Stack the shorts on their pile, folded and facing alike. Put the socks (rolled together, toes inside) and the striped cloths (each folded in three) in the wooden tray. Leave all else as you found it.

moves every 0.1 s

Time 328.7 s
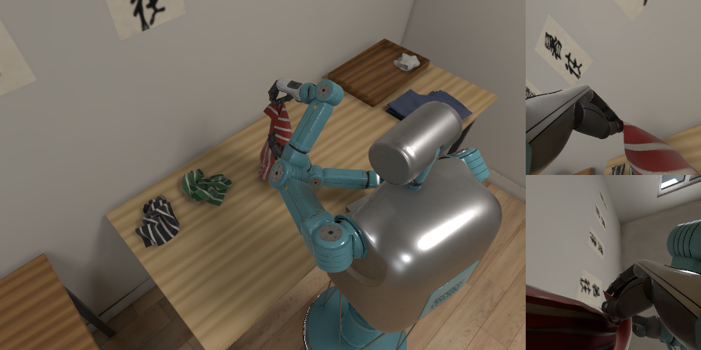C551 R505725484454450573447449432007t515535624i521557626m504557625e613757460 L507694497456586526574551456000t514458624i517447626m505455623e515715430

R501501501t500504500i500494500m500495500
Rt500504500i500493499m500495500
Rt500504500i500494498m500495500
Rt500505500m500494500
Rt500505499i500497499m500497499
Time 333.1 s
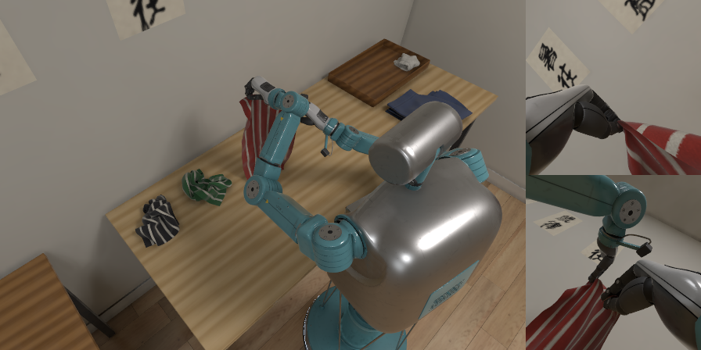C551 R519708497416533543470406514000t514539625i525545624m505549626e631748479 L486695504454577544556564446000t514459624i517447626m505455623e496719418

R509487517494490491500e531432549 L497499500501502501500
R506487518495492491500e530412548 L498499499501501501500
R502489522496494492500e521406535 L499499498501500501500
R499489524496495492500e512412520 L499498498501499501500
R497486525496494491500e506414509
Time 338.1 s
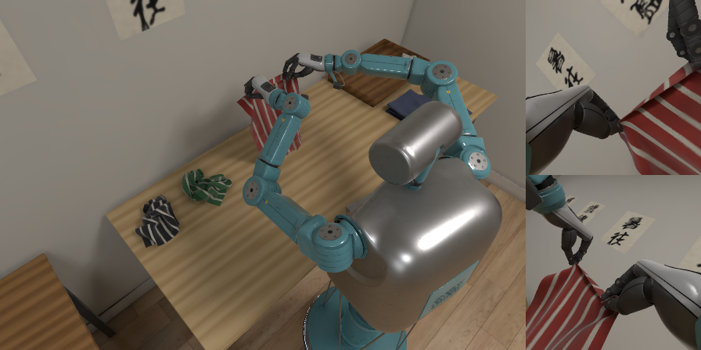C551 R517692526430571511430429512000t512540624i525544624m505552627e635674496 L485692503451574546554567450000t514459624i517447626m505455623e495719418

hold
hold
hold
hold
R496502508e495510503 L493501505500497500500
R490503514 L489502511500495500500
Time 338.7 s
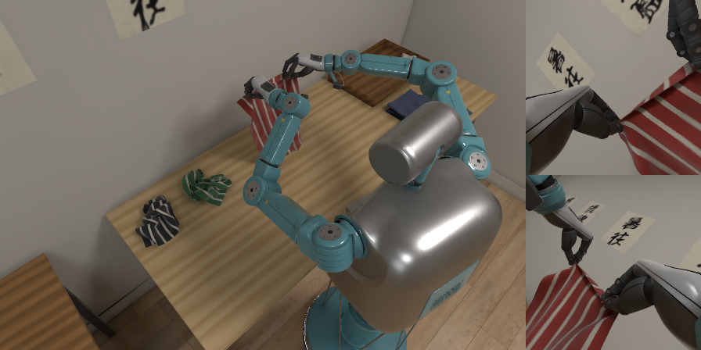C551 R516692527430571511430429512000t512540624i525544624m505552627e634676496 L485692504450574545555567451000t514459624i517447626m505455623e496719418

R487505518 L487503514500494500500
R487504517 L487503514500493500500
R487503516e478517500 L488502513500493500500
R487502516e476520499 L488502513500494500500
R487504517 L488503514500494500500
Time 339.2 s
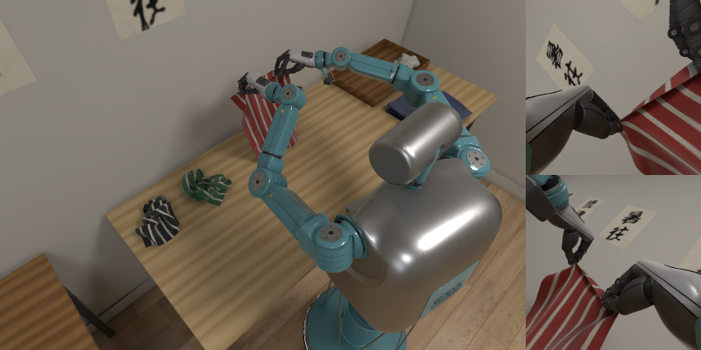C551 R509693535430571511430430512000t512540624i525544624m505552627e622684496 L479694511446574539560567457000t514459624i517447626m505455623e500714423

R488505515 L489503513500494500500
R494510508e488515498 L494508506
R500514501e503516502 L499513499
R504517498 L502516496
R506517496 L504517494
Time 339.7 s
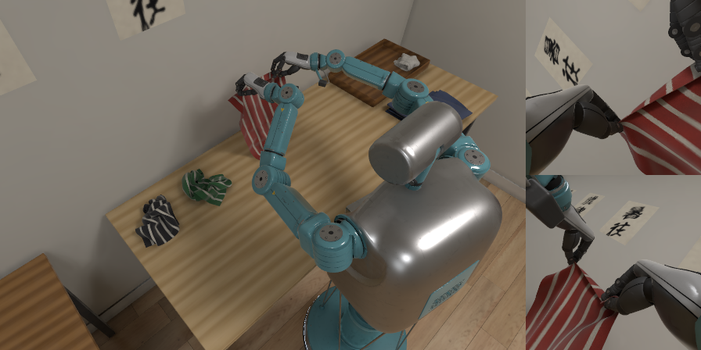C551 R506698538430571511430430512000t512540624i525544624m505552627e618691495 L477699514444574536562567460000t515459624i517447626m505455623e502715424

R511520490 L509520488
R516525483 L515524481e494523488
R520527478 L518526477e494525486
R521526477 L518526477e497525486
R519525479 L517526478e499523487
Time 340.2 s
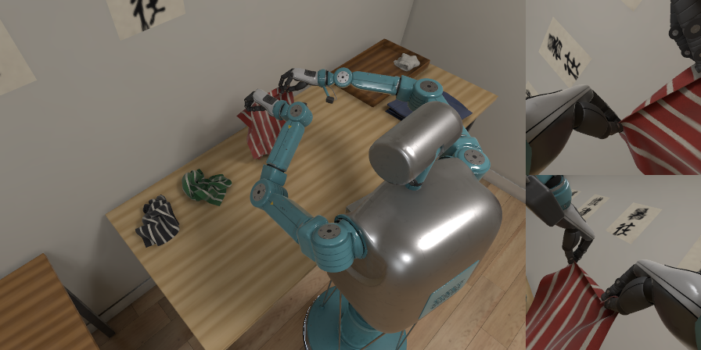C551 R514710529430571512430429512000t512540624i525544624m505552627e633693499 L485711505444574537562567460000t515459624i517447626m505455623e501727418

R518525480 L517525479e499521488
R518525481 L516525480
R518524481 L516524480
R518524481 L516524480
R517524480 L516525480
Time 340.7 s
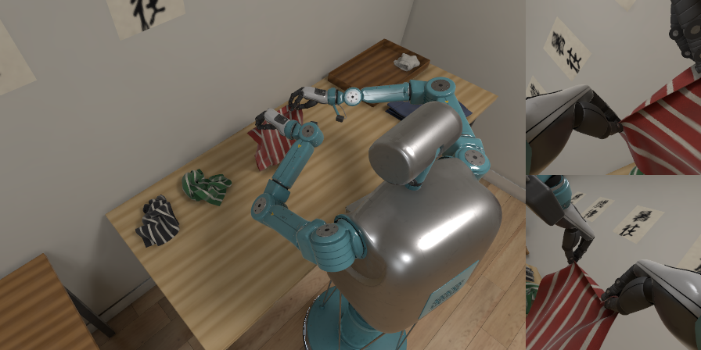C551 R523722520430571512430429512000t512540624i525544624m505552627e643692499 L493722496444574537562567460000t515459624i517447626m505455623e501737412

R517525480 L516526480
R517525480e516510499 L516526480
R518526480 L516526480
R518526480 L516526480
R517526481 L516527480e503515486
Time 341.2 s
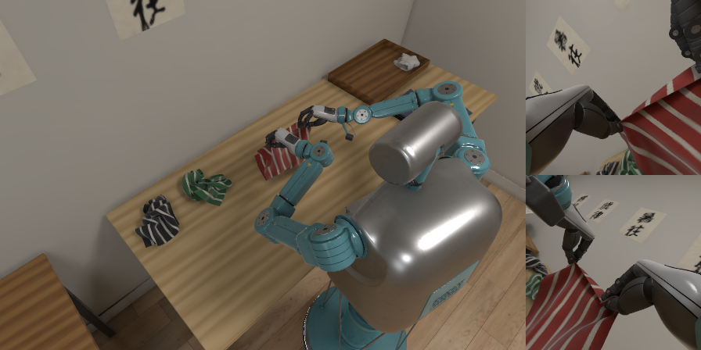C551 R533736509430571512430429512000t512540624i525544624m505552627e651697499 L503736485444574537562567460000t515459624i517447626m505455623e504747404

R517525481 L516527480e503514486
R516524482 L515524481e504513487
R515521484 L513522483
R514520484e512516496 L512521484
R513520484 L512521485e510515486
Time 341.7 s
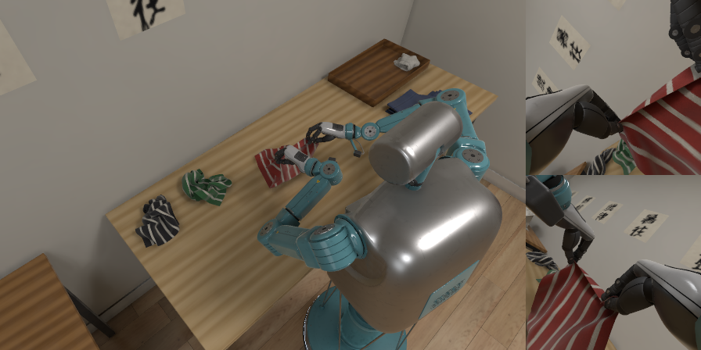C551 R541749500430571512430430512000t512540624i525544624m505552627e657704498 L511749476444574537562567460000t515459624i517447626m505455623e506754398

R513519485 L513520485e514518483
R513518486 L512519485e516518482
R509511491 L507512490e511512487
hold
hold
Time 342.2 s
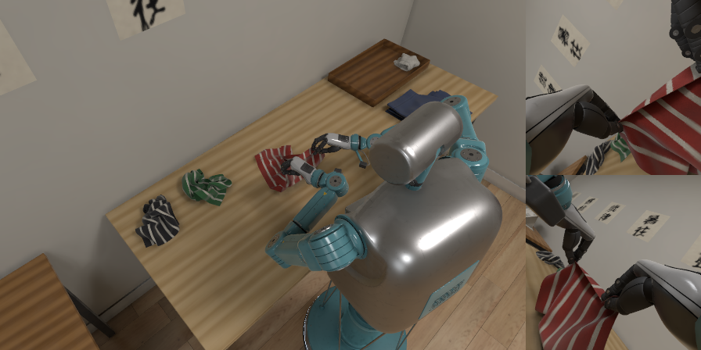C551 R546756495430571511430429512000t512540624i525544624m505552627e661708496 L516756471444574537563567460000t515459624i517447626m505455623e512760391

hold
hold
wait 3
R500499500 L499501500500500501500
R499499501 L498501501 B498499501
R499499503 L497500502 B497498502
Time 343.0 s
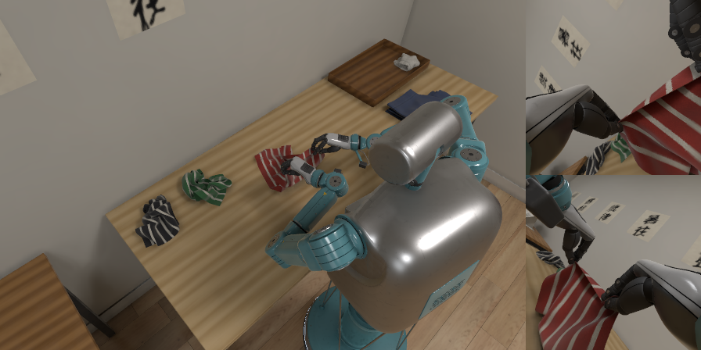C551 R545756495431571511430430512000t512540624i525544624m505552627e661708496 L516756471443574537562568460000t515459624i517447626m505455623e512760391

R499499503501501501500 L497500503 B496498502
R498499504 L497500505 B495498503
R497499505 L496500506500501500500 B494497503
R497499506500502500500 L495500506 B493497504
R497499507 L495500508500501500500 B492496505
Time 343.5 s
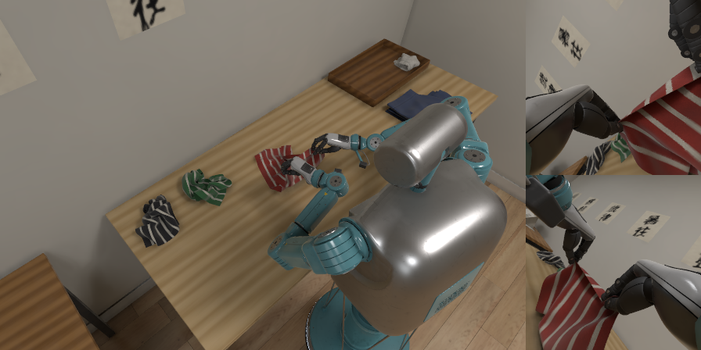C551 R546756495430571511430430512000t512540624i525544624m505552627e661709495 L516756471443574537562568460000t515459624i517447626m505455623e514760389

R496499508501502501500 L494500509 B491496505
R496499509501502501500 L493500510500501500500 B490495506
R496499509 L493500510500502500500 B489495506
R495498510500502500500 L492500511 B489495507
R495499511 L492500512500502500500 B488494507
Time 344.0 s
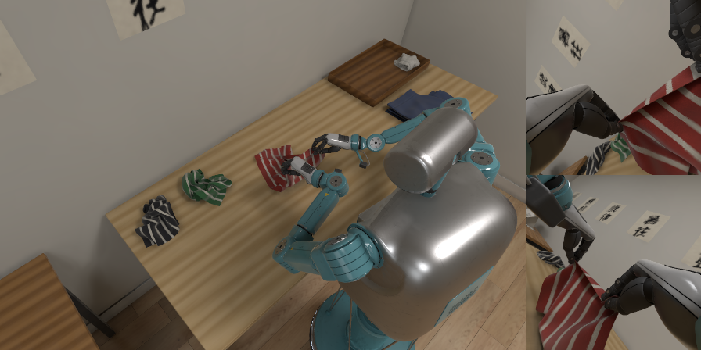C551 R546756495431571511430430512000t512540624i525544624m505552627e661709494 L516756471443574536562568460000t515459624i517447626m505455623e518758386

R494499512500502501500 L492500513 B487494507
R495499512501503501500 L492500513500502500500e494494506 B486494507
R494498512501503501500 L491500513 B486494508
R493499512 L490500514500502500500 B486493509
R494500513500502500500 L491500515 B486493509
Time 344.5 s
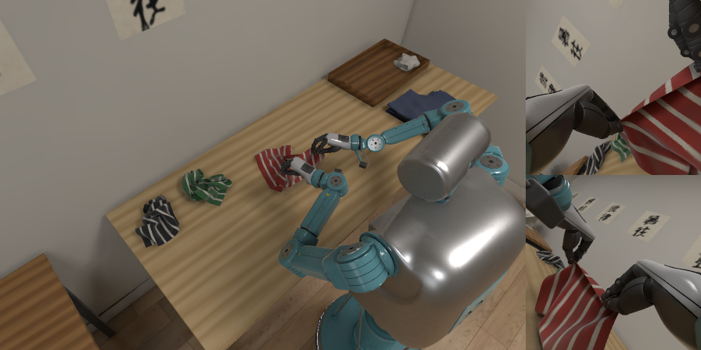C551 R546756495430571511430429512000t512540624i525544624m505552627e662710491 L516756471443574537562568460000t515459624i517447626m505455623e523756381

R494499514500503501500 L491500515500502500500 B485493508
R493498513501503501500 L490500514500502500500 B485493508
R493499513 L490499514500502500500 B485493509
R494499514500503500500 L491500515500502500500 B485493509
R494500514 L491500515500502499500 B485493509
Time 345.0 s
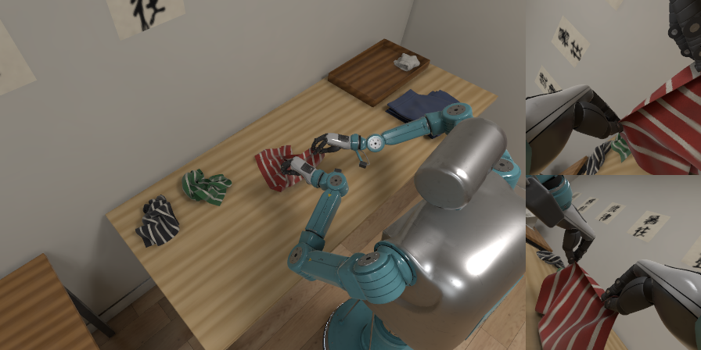C551 R546756495431571512430430512000t512540624i525544624m505552627e662711488 L516756471443574536562568460000t515459624i517447626m505455623e530753377

R494499513501503501500 L490500515500502500500 B485493508
R494500513 L490500514500502500500e496492507 B485493508
R494499513500502501500 L491500514e496492507 B486493508
R494499512500502501500 L491500513500502500500 B487493508
R494500512500503500500 L491500513 B487494508
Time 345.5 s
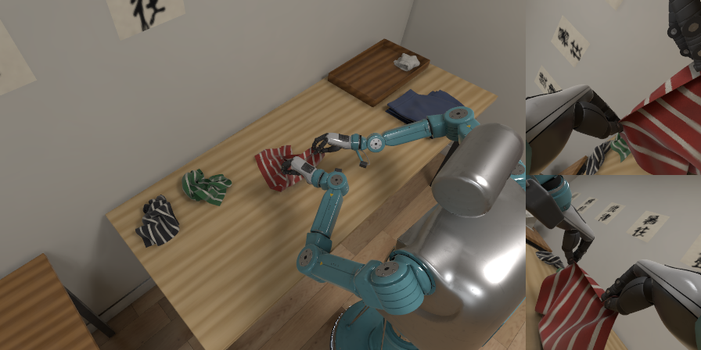C551 R546756495430571511430429512000t512540624i525544624m505552627e663712485 L517756471443574536562567460000t515459624i517447626m505455623e537750374

R495500511 L492500513500502500500 B487494508
R495499510501502501500 L492500511 B488494507
R496500510501502501500 L493500511500501500500 B489495506
R495500510 L493500511500501500500 B490495506
R495499509500502500500 L493500509 B490496505
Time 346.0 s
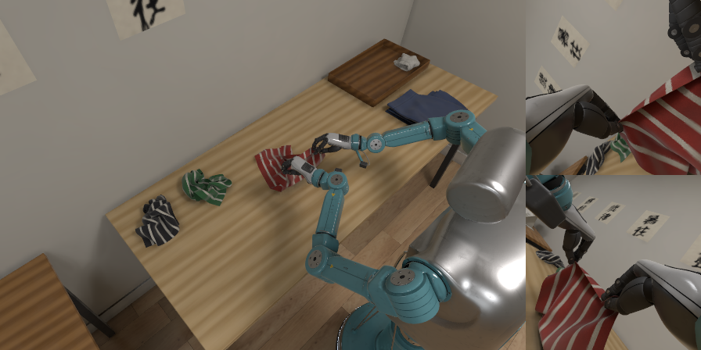C551 R546756495430571512430429512000t512540624i525544624m505552627e663714482 L517756471443574536562567460000t515459624i517447626m505455623e543747372

R497499508 L494500508500501500500 B491496505
R497499506 L494499507 B492496504
R497500506501501501500 L494500506500501500500 B494497504
R498500505 L495501505 B495498503
R498500504500502501500 L496501504500501499500 B496498503
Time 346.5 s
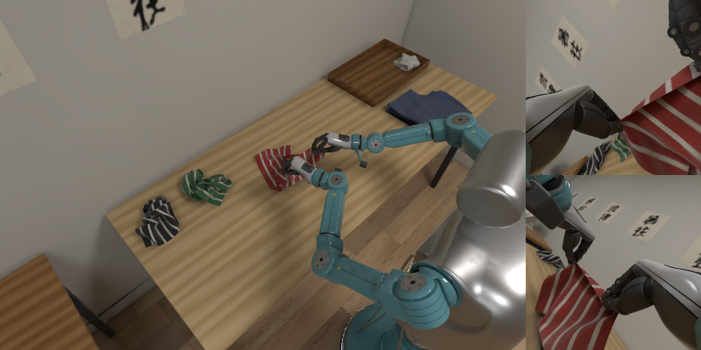C551 R546756495430571512430429512000t512540624i525544624m505552627e664715480 L516756471443574536562567460000t515459624i517447626m505455623e547746371

R499500503 L497500503 B496498502
R500500503
hold
L498500500
hold
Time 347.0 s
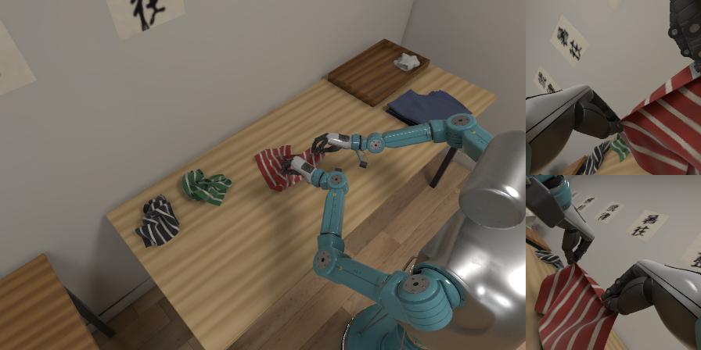C551 R546756495430571512430429513000t512540624i525544624m505552627e664715480 L517756472444574536562567460000t515459624i517447626m505455623e548745371

hold
R500500500500500500500 L500500500
R501501498 L501501498
R506506492 L506506491
R511511485 L510511485
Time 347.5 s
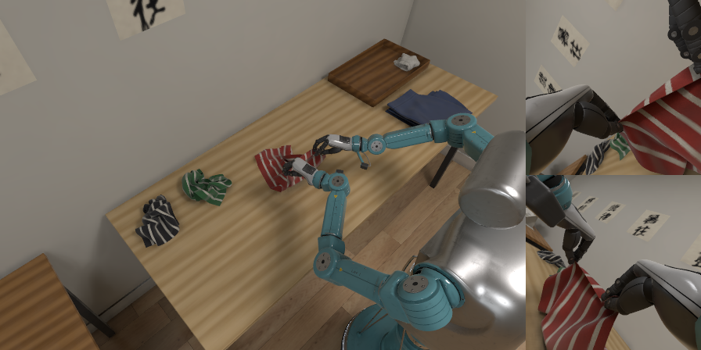C551 R548758493431571512430430513000t512540624i525544624m505552627e664715480 L519758469444574536562567460000t515459624i517447626m505455623e548746370

R514513482 L512514481
R514514481 L512513481
R514514481 L513514481
R514514481 L513515481
R516517480 L515518480e502511483
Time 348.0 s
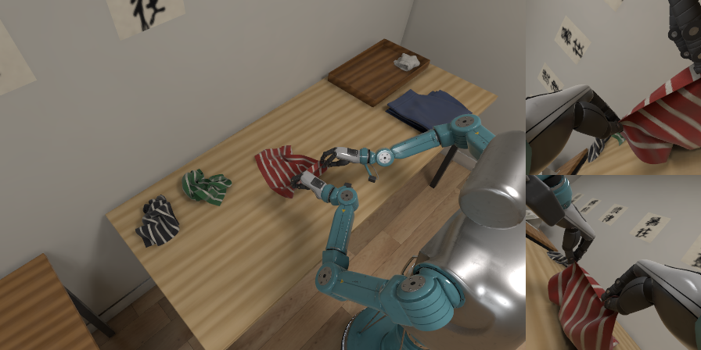C551 R555765484431571512430430512000t512540624i525544624m505552627e669716480 L526765460444574537562567460000t515459624i517447626m505455623e550753362

R518520479 L517520479e503511483
R519522478 L517522478e505513482
R519522478 L517522479e506513482
R519522479 L517522479e507512483
R518521480 L517521479e507511483
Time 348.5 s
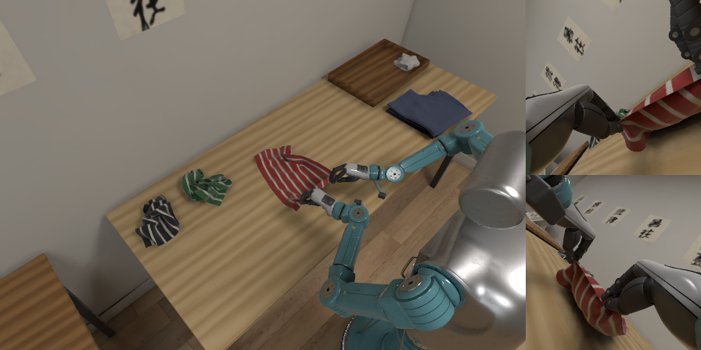C551 R565776473431571512430430512000t512540624i525544624m505552627e675722479 L535776449444574537562567460000t515459624i517447626m505455623e552760353

R516519482 L515520482e507509485
R514517484 L512518485e506507488
R513516486 L511517486e505506489
R512516486 L511516486
R512515486 L511516486
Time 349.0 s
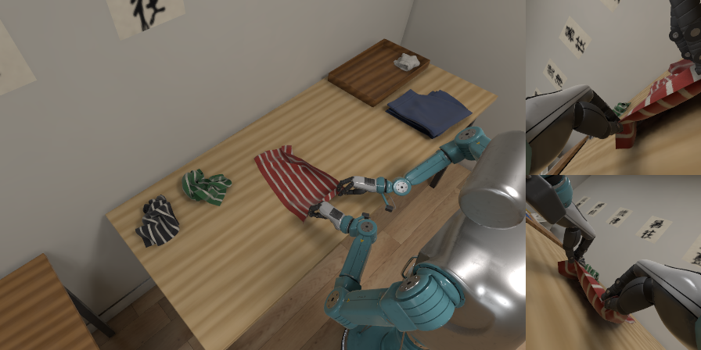C551 R571785466431571512430430512000t512540624i525544624m505552627e678727477 L542785442444574537562567460000t515459624i517447626m505455623e556764346

R512514486 L511515486
R511512489 L509514489
R508510491 L507511491
R507509492 L506510492
R507509492 L506510492
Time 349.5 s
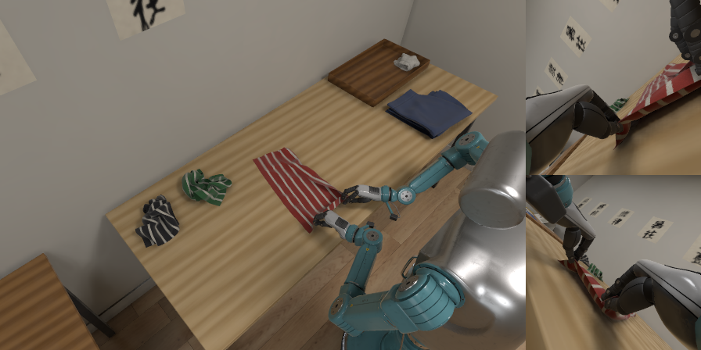C551 R576792460431571511430430512000t512540624i525544624m505552627e680731475 L547791436444574537562567460000t515459624i517447626m505455623e559766342

R507509492 L506510492
R506508493e500503498 L505509493
R504504495 L502506496
R502500498
hold
hold
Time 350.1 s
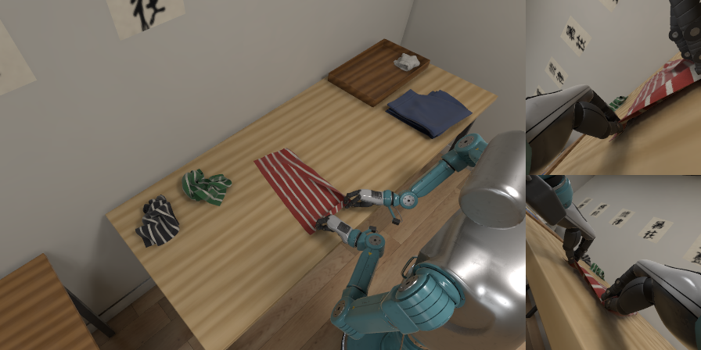C551 R578794458431571511430430512000t512540624i525544624m505552627e680733474 L549794434444574536562567460000t515459624i517447626m505455623e560767340

hold
R503500496501503502500 L500501498501502502500
R506501492502505504500 L501502497502503503500
R508502489502507504500 L502503497503504504500
R508501489501507504500 L502503498503504504500
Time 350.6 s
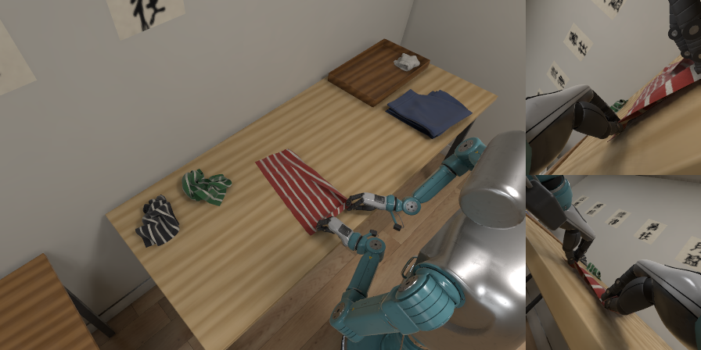C551 R580795455429568517434427515000t512540624i525544624m505552627e681736472 L550795434442570541558571459000t515459625i517447626m505455623e559767339

R507501489501507504500 L501503498503504504500
R507502489501507504500 L501503497502504504500
hold
R502500498
hold
hold
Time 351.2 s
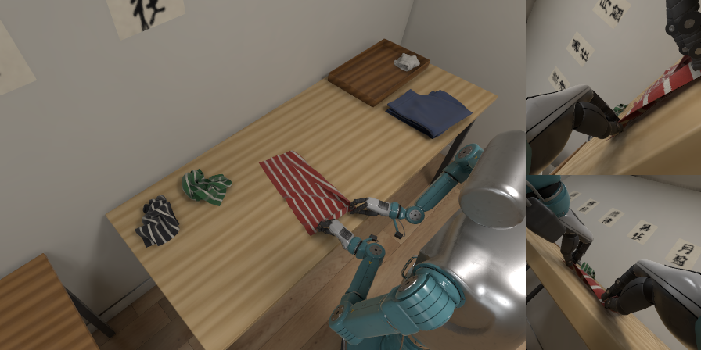C551 R583796452427565523438424519000t512540624i525544624m505552627e682741469 L550796433441567545553574459000t514459625i517447626m505455623e558767337

R500499500m500490495 L499498501t503479491m500502499
R499497500t504515495i495495498m500493496 L498497501t502485494i503514495m500499500
R499496501t504503499i496506501m499502498 L498497501t501498498i503502498m499490502
R499497501t503501500i498508502m499501498 L498497501t500500499i502500499m499491502
R499497501t505494500i499510500m499506498 L499497501t499507500i501491500m500490502
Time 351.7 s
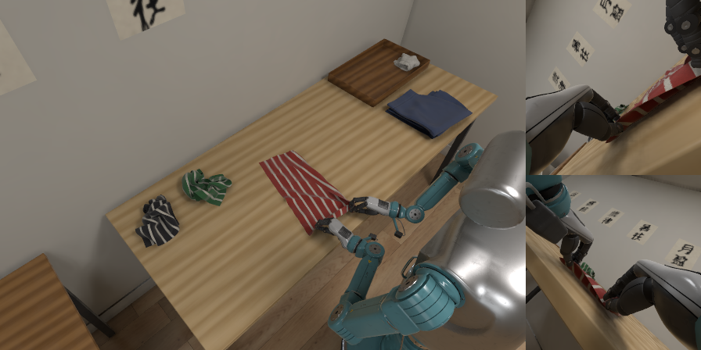C551 R582794452427565523438424520000t510539624i521549625m504554626e682740469 L549794433441567545553574459000t515460624i520446626m504448624e558766337

R498496500t507499500i500510500m500501499 L499497501t500504500i501496499m500495501
R498496500t506494500i499516500m500506500 L499497501t500509501i501491499m500491501
R498497500500500501500t501498500i500507500m500502500 L499497501t500503500i500498499m500496500
R498497501t499493500i500506500m500507500 L499497501t500507500i500494500m500492500
R499497500500500500500t498497500i501500500m500503500 L499497501t500502500i500498501m500497500e495498502
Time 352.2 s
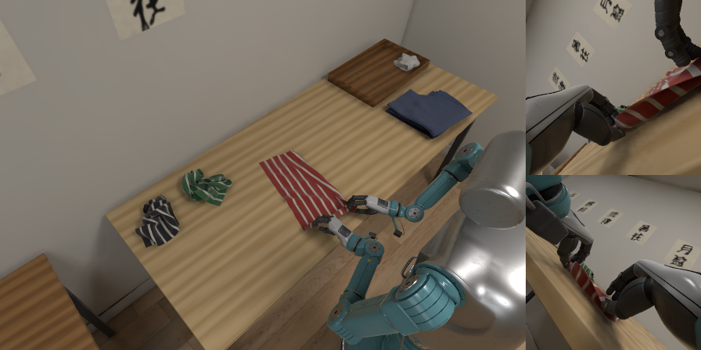C551 R581793453427564523439423520012t516534624i521562625m504560625e682740470 L549793434441567545553574459014t515468624i521438625m504439625e557766337

R504496499500501499500t499492500i500506500m500508500 L502497498500501500500t500507500i500493501m500492500
R508497498499503497500t500497500i500502500m500503500 L506497494500503499500t500503500i500498500m500497500
R511497497499503497500t500493500i500506500m500507500 L509497492499503498500t500508500i500493500m500493500
R511497496499503497500t500498500i500502500m500502500 L509497492499503499500t500502500i500499500m500498500
R511498497499503497500t500493500i500507500m500507500 L508498492499503499500t501506500i500494500m500494500
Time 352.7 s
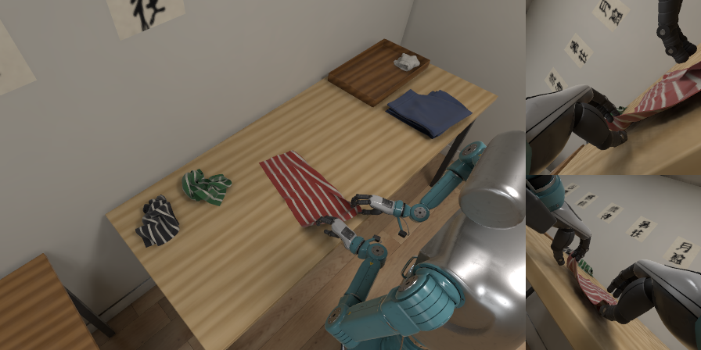C551 R586791451431568526436427524027t515526624i521568625m504568625e685739470 L552791431444568547552573456030t515475624i521431625m504431625e555766334

R510497498498504497500t500498500i500502500m500502500e504496502 L506497493498504498500t501502500i500498500m500498500
R507492502497507494500t500493500i500507500m500507500 L501492497495505496500t500507500i500493500m500493500
R504487507495511491500t500497500i500502500m500502500 L495487500493505494500t500502500i500498500m500498500
R502484510493512490500t500492500i500507500m500507500 L492484502491506492500t500507500i500493500m500493500
R502484510493512490500t500498500i500502500m500502500 L492484502491507491500t500502500i500498500m500498500
